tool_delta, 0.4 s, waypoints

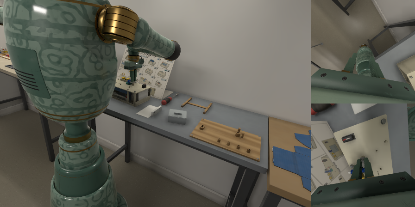R -115 345 1087, 0 100 1, -62 1 -78, 9. L -547 309 1149, 0 100 0, 99 0 12, 38. Base. Camera 1332, 3 42 91, 100 -7 0

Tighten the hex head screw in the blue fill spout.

R500500501500500537491 L500500500 B500500500
